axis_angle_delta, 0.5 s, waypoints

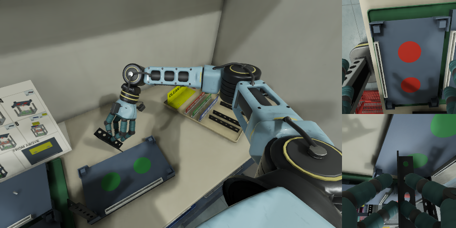R 485 -107 996, -17 60 -78, -97 -24 3, 14, tips 19 -15 131, 19 15 131, -19 7 128, -19 -7 129. L 333 399 1056, -1 -8 -100, 99 -17 0, 112, tips 19 66 131, 19 -66 131, -19 -66 131, -19 66 131. Base. Head -39 46. Camera 116 -50 1445, 54 -44 -72, -63 -78 0

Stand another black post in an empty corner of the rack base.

right position: 2.9 12.6 -2.8; rotation: 0.65 0.04 -0.76 29.5; thumb: 0.0 0.0 -0.1; index: 0.0 0.0 0.0; middle: 0.0 -1.1 -0.6; ring: 0.0 1.1 -0.6
left position: 0.0 0.0 0.0; rotation: -0.92 0.39 -0.07 0.1
base: 0.0 0.0 0.0
